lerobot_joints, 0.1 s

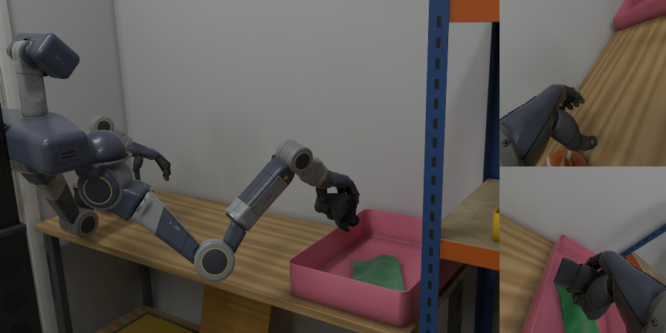R joints 50 56 -22 80 37 -83 -14, 586 -467 977, 21 -3 -98, 98 -6 21, 31, tips 15 24 124, 21 70 125, 4 71 125, -13 66 122, -28 67 109. L joints 19 36 -10 120 31 -111 -11, 466 186 963, 12 -6 -99, -90 41 -14, 70, tips 15 -4 124, 21 -89 125, 4 -89 125, -13 -90 122, -28 -91 108. Torso joints 509. Base. Camera -558 -1392 1522, 65 71 -28, 73 -69 -5
{"right_j1.pos": 50.4, "right_j2.pos": 55.9, "right_j3.pos": -22.1, "right_j4.pos": 80.0, "right_j5.pos": 36.6, "right_j6.pos": -83.3, "right_j7.pos": -13.7, "right_grip.pos": 33, "right_thumb_x.pos": 15.2, "right_thumb_y.pos": 24.3, "right_thumb_z.pos": 123.9, "right_index_x.pos": 21.2, "right_index_y.pos": 70.0, "right_index_z.pos": 125.0, "right_middle_x.pos": 4.0, "right_middle_y.pos": 71.2, "right_middle_z.pos": 125.4, "right_ring_x.pos": -12.5, "right_ring_y.pos": 66.0, "right_ring_z.pos": 121.9, "right_little_x.pos": -27.9, "right_little_y.pos": 67.5, "right_little_z.pos": 109.4, "left_j1.pos": 19.0, "left_j2.pos": 35.8, "left_j3.pos": -9.6, "left_j4.pos": 119.5, "left_j5.pos": 31.1, "left_j6.pos": -111.0, "left_j7.pos": -10.9, "left_grip.pos": 73, "left_thumb_x.pos": 14.9, "left_thumb_y.pos": -4.5, "left_thumb_z.pos": 124.2, "left_index_x.pos": 21.0, "left_index_y.pos": -89.3, "left_index_z.pos": 125.0, "left_middle_x.pos": 4.2, "left_middle_y.pos": -89.4, "left_middle_z.pos": 125.0, "left_ring_x.pos": -12.5, "left_ring_y.pos": -89.9, "left_ring_z.pos": 121.6, "left_little_x.pos": -27.7, "left_little_y.pos": -91.2, "left_little_z.pos": 108.2, "t1.pos": 508.9, "forward.pos": 0.0, "left.pos": 0.0, "turn_left.pos": 0.0}

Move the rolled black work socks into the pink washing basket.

{"right_j1.pos": 50.4, "right_j2.pos": 56.4, "right_j3.pos": -21.6, "right_j4.pos": 76.8, "right_j5.pos": 30.1, "right_j6.pos": -78.2, "right_j7.pos": -9.2, "right_grip.pos": 32, "right_thumb_x.pos": 15.3, "right_thumb_y.pos": 24.9, "right_thumb_z.pos": 123.8, "right_index_x.pos": 21.2, "right_index_y.pos": 69.5, "right_index_z.pos": 124.9, "right_middle_x.pos": 4.0, "right_middle_y.pos": 71.8, "right_middle_z.pos": 125.5, "right_ring_x.pos": -12.5, "right_ring_y.pos": 66.4, "right_ring_z.pos": 121.8, "right_little_x.pos": -27.8, "right_little_y.pos": 67.3, "right_little_z.pos": 109.4, "left_j1.pos": 19.0, "left_j2.pos": 35.8, "left_j3.pos": -9.6, "left_j4.pos": 119.5, "left_j5.pos": 31.1, "left_j6.pos": -111.0, "left_j7.pos": -10.9, "left_grip.pos": 73, "left_thumb_x.pos": 15.0, "left_thumb_y.pos": -4.1, "left_thumb_z.pos": 124.2, "left_index_x.pos": 21.0, "left_index_y.pos": -89.7, "left_index_z.pos": 124.8, "left_middle_x.pos": 4.1, "left_middle_y.pos": -90.1, "left_middle_z.pos": 125.1, "left_ring_x.pos": -12.5, "left_ring_y.pos": -89.9, "left_ring_z.pos": 121.6, "left_little_x.pos": -27.6, "left_little_y.pos": -91.3, "left_little_z.pos": 108.1, "t1.pos": 508.9, "forward.pos": 0.0, "left.pos": 0.0, "turn_left.pos": 0.0}
